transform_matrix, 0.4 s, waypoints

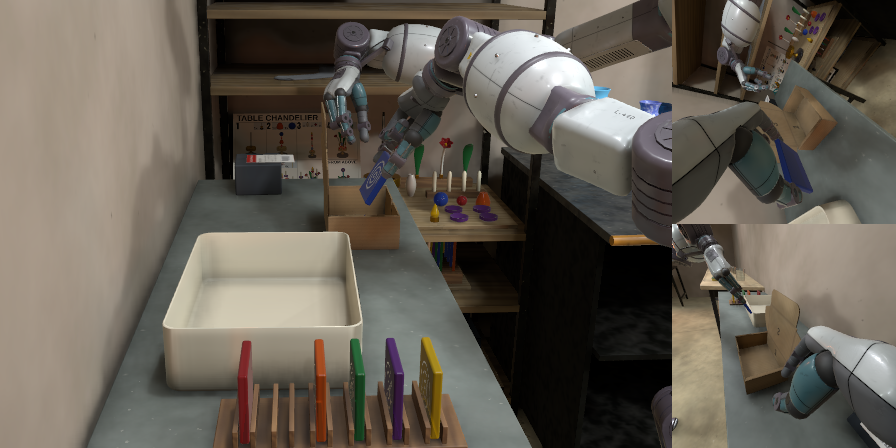R 761 -350 159, -32 29 -90, 53 85 9, 17, tips 21 32 153, 23 84 155, 8 54 93. L 684 47 199, 55 11 -83, -18 98 1, 54, tips 22 -5 153, 21 -105 155, 9 -55 79. Base. Camera 650 1313 504, 9 -94 -32, -100 -10 1
right matrix: -0.789 0.525 -0.319 0.761 0.446 0.847 0.291 -0.350 0.422 0.087 -0.902 0.159; gripper: 0.017; thumb: 0.021 0.032 0.153; index: 0.023 0.084 0.155; middle: 0.008 0.054 0.093
left matrix: -0.817 -0.179 0.549 0.684 -0.142 0.984 0.109 0.047 -0.559 0.011 -0.829 0.199; gripper: 0.054; thumb: 0.022 -0.005 0.153; index: 0.021 -0.105 0.155; middle: 0.009 -0.055 0.079
base: 0.000 0.000 0.000

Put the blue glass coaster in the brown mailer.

right matrix: -0.791 0.524 -0.317 0.761 0.445 0.847 0.289 -0.350 0.420 0.088 -0.903 0.160; thumb: 0.021 0.031 0.153; index: 0.022 0.083 0.155; middle: 0.008 0.054 0.092
left matrix: -0.702 -0.187 0.687 0.708 -0.130 0.982 0.135 -0.104 -0.700 0.006 -0.714 0.148; gripper: 0.038; thumb: 0.022 -0.031 0.152; index: 0.024 -0.080 0.153; middle: 0.009 -0.055 0.078
